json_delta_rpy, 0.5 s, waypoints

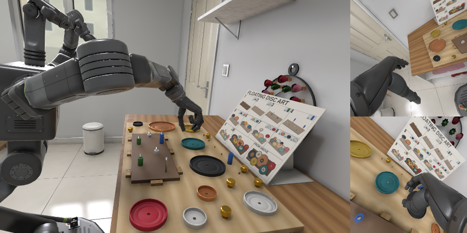R 551 -283 124, 3 1 -100, 98 -19 2, 28, tips 15 25 124, 24 68 125, 6 69 126, -10 41 66, -21 39 60. L 280 248 348, 0 0 -100, -100 0 0, 96, tips 15 12 123, 21 -106 124, 4 -106 125, -13 -107 122, -28 -104 102. Base. Camera 158 -883 372, 46 84 -27, 89 -46 7

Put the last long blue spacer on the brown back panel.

{"right": {"position": {"x": 99.0, "y": -122.7, "z": -13.4}, "rotation": {"roll": -0.7, "pitch": 1.5, "yaw": -1.1}, "thumb": {"thumb_x": -0.1, "thumb_y": -0.5, "thumb_z": 0.0}, "index": {"index_x": 0.0, "index_y": 0.6, "index_z": -0.1}, "middle": {"middle_x": 0.0, "middle_y": 0.2, "middle_z": 0.0}, "ring": {"ring_x": 0.0, "ring_y": 0.0, "ring_z": -0.4}, "little": {"little_x": 0.2, "little_y": 0.0, "little_z": 0.0}}, "left": {"position": {"x": 0.3, "y": 0.0, "z": -0.2}, "rotation": {"roll": -0.1, "pitch": 0.1, "yaw": 0.0}}}
